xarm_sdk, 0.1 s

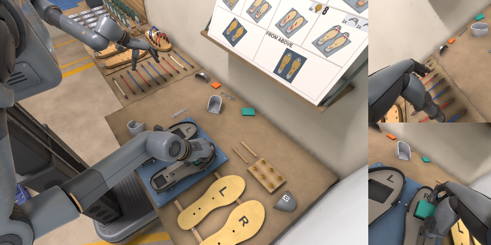R 373 -302 893, 0 5 -100, 99 -12 0, 20, tips 16 21 108, 26 70 109, 6 45 64, -13 42 57. L 408 191 984, -1 0 -100, -100 0 1, 96, tips 17 13 122, 29 -106 123, 6 -107 125, -18 -107 121. Base. Camera 199 -577 1529, 27 54 -79, 86 -51 -6
right.set_servo_cartesian([373.2, -301.5, 893.4, -179.8, -2.6, 83.0])
right.set_gripper_position(178)
right.move_thumb(16.4, 20.8, 108.3)
right.move_index(26.1, 70.1, 109.5)
right.move_middle(5.6, 44.7, 64.0)
right.move_ring(-13.5, 42.1, 57.1)
left.set_servo_cartesian([408.3, 190.9, 984.1, 179.6, -0.1, -90.0])
left.set_gripper_position(850)
left.move_thumb(16.9, 12.6, 122.0)
left.move_index(29.1, -106.0, 123.5)
left.move_middle(5.6, -106.9, 124.6)
left.move_ring(-18.0, -107.0, 121.0)
base.move(0.0, 0.0, 0.0)

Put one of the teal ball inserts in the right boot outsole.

right.set_servo_cartesian([373.9, -301.7, 891.9, -179.9, -2.9, 83.3])
right.set_gripper_position(46)
right.move_thumb(17.5, 27.6, 106.2)
right.move_index(25.1, 63.3, 107.1)
right.move_ring(-13.3, 42.1, 57.0)
left.set_servo_cartesian([408.5, 190.8, 983.9, 179.6, -0.1, -90.0])
